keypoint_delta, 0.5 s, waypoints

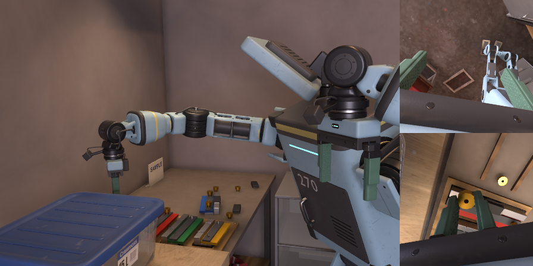R -290 420 1279, -1 100 0, -26 0 97, 23. L 254 224 699, 1 100 -1, -33 1 95, 110. Base. Camera 589, -1 17 98, 100 3 0

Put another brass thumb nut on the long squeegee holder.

R500500499493500523505500478 L500500499499501501499501501 B513565449
